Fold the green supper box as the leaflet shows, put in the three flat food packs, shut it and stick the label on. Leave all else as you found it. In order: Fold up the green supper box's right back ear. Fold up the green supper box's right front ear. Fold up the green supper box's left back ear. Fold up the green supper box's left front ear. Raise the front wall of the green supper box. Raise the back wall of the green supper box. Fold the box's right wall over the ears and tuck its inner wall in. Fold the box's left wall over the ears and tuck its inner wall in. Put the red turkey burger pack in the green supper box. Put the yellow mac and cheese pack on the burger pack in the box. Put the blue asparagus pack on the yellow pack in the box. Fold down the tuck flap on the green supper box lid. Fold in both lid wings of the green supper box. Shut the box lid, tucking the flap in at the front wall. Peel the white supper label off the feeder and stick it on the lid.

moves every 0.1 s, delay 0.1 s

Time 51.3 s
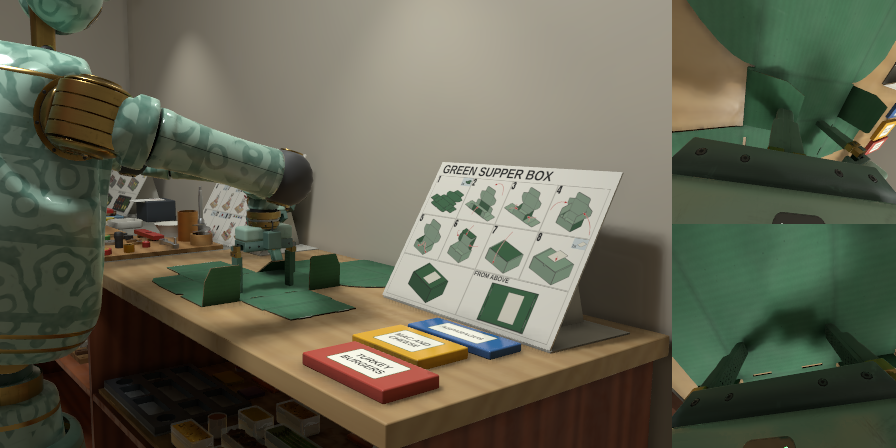C507 R461577605500600500581500558109e477515535 L465572642526589462551454427000e380511657

L500504501502500501500
L494491506503500502500
L487479510504500503500
L475473511506500504500
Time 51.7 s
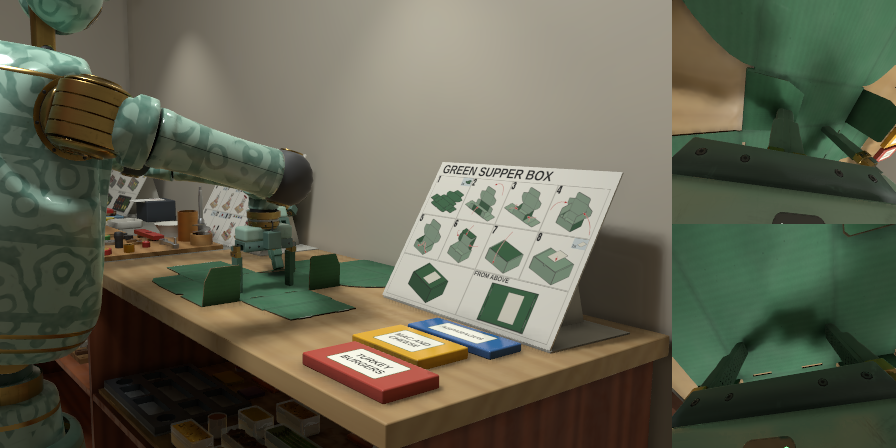C507 R461577605500600500581500558109e477515535 L465575642523591466552459425000e382510656

L464472509507500505500
L455478505508500506500
L450487501508500507500
L448496497507500507500
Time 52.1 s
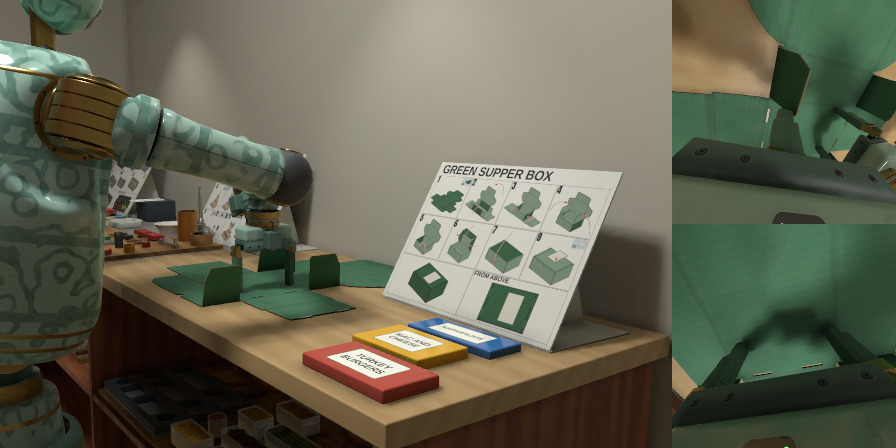C507 R461577605500600500581500558109e477515535 L450562646517596477555471421000e370501665

L448502495507500507500e466486511
L448508494508500507500
L448512493508500507500
L449514492507501507500
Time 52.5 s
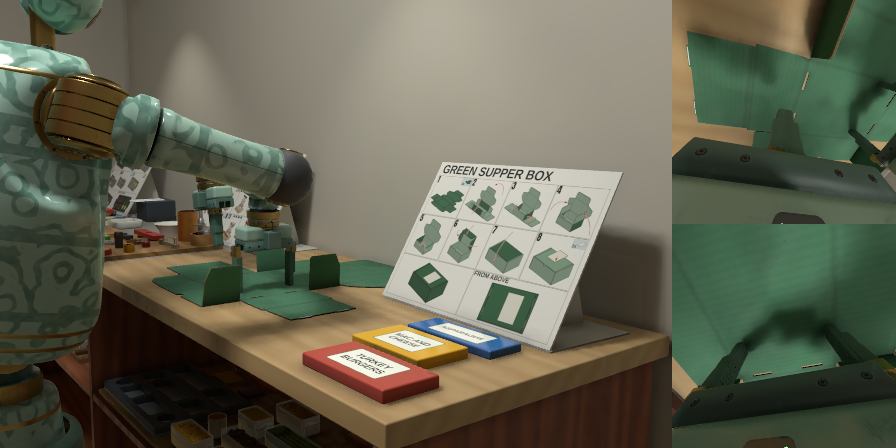C507 R461577605500600500581500558109e477515535 L428563644509599489557486419000e355495670

L450515491507501506500
L456518492505500505500
L464521493503500503500
L478523495
